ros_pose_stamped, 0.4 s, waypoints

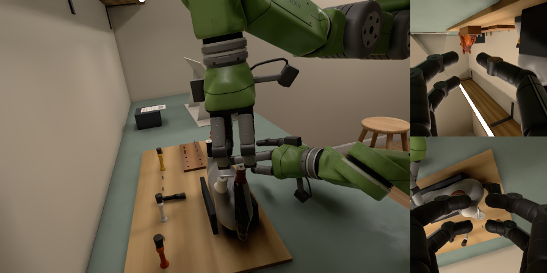R 598 -47 173, -5 3 -100, 47 88 1, 14, tips 18 -15 130, 18 15 131, -18 16 130, -18 -15 130. L 489 -213 80, 32 -92 -21, 95 32 6, 21, tips 18 4 145, 18 -33 147, -18 -33 146, -18 109 122. Base. Camera 733 260 359, -24 -89 -38, -94 31 -12
right_pose: {position: {x: 0.5983, y: -0.0469, z: 0.1733}, orientation: {x: -0.242, y: -0.970, z: -0.010, w: 0.027}}
right_gripper: {position: 0.0144}
right_thumb: {thumb_x: 0.0179, thumb_y: -0.0150, thumb_z: 0.1303}
right_index: {index_x: 0.0184, index_y: 0.0154, index_z: 0.1306}
right_middle: {middle_x: -0.0184, middle_y: 0.0155, middle_z: 0.1305}
right_ring: {ring_x: -0.0184, ring_y: -0.0155, ring_z: 0.1304}
left_pose: {position: {x: 0.4887, y: -0.2134, z: 0.0799}, orientation: {x: 0.471, y: 0.621, z: -0.346, w: 0.523}}
left_gripper: {position: 0.0212}
left_thumb: {thumb_x: 0.0184, thumb_y: 0.0043, thumb_z: 0.1451}
left_index: {index_x: 0.0184, index_y: -0.0329, index_z: 0.1468}
left_middle: {middle_x: -0.0184, middle_y: -0.0328, middle_z: 0.1465}
left_ring: {ring_x: -0.0184, ring_y: 0.1092, ring_z: 0.1223}
base: {forward: 0.0000, left: 0.0000, turn_left: 0.000}

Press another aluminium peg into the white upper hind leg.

right_pose: {position: {x: 0.5979, y: -0.0471, z: 0.1712}, orientation: {x: -0.242, y: -0.970, z: -0.008, w: 0.034}}
right_gripper: {position: 0.0141}
right_thumb: {thumb_x: 0.0179, thumb_y: -0.0155, thumb_z: 0.1302}
right_index: {index_x: 0.0184, index_y: 0.0155, index_z: 0.1305}
right_middle: {middle_x: -0.0184, middle_y: 0.0148, middle_z: 0.1300}
right_ring: {ring_x: -0.0184, ring_y: -0.0150, ring_z: 0.1303}
left_pose: {position: {x: 0.4865, y: -0.2125, z: 0.0657}, orientation: {x: 0.451, y: 0.638, z: -0.372, w: 0.501}}
left_gripper: {position: 0.0217}
left_thumb: {thumb_x: 0.0184, thumb_y: 0.0048, thumb_z: 0.1453}
left_index: {index_x: 0.0184, index_y: -0.0330, index_z: 0.1467}
left_middle: {middle_x: -0.0184, middle_y: -0.0331, middle_z: 0.1467}
left_ring: {ring_x: -0.0184, ring_y: 0.1074, ring_z: 0.1240}
base: {forward: 0.0001, left: -0.0001, turn_left: 0.000}
